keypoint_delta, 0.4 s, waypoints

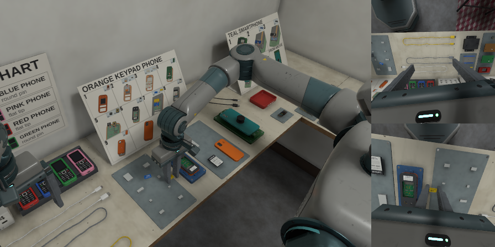R -13 801 608, 0 100 0, -74 0 -67, 26. L -314 590 315, 0 100 0, -63 0 -78, 128. Base. Camera 1616, 3 67 74, 100 -4 0

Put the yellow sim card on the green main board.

R501500501497500498505500503 L501500501499500499499500499 B499500500
